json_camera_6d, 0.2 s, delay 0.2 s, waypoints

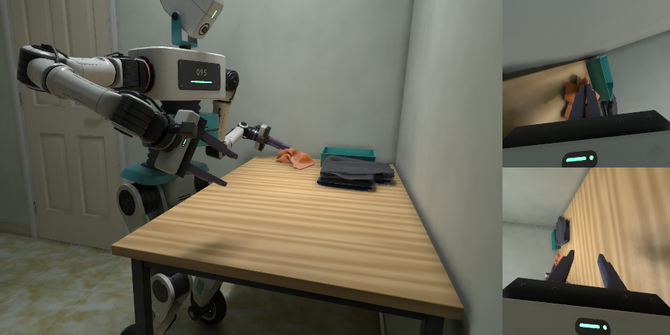R -60 2 780, 59 36 72, -36 92 -17, 58. L 187 -101 1738, 91 40 -15, 30 -84 -45, 4. Base. Camera 1120, 2 -98 -22
{"right": {"position": [-0.060, 0.002, 0.780], "rotation": [0.725, 0.160, -0.670, -0.358, 0.918, -0.169], "gripper": 0.058}, "left": {"position": [0.187, -0.101, 1.738], "rotation": [0.303, -0.362, 0.882, 0.296, -0.844, -0.448], "gripper": 0.004}, "base": [0.000, 0.000, 0.000]}

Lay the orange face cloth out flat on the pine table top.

{"right": {"position": [-0.059, 0.002, 0.780], "rotation": [0.726, 0.164, -0.668, -0.363, 0.916, -0.170], "gripper": 0.058}, "left": {"position": [0.187, -0.100, 1.738], "rotation": [0.303, -0.362, 0.882, 0.296, -0.844, -0.448], "gripper": 0.000}, "base": [0.000, 0.000, 0.000]}
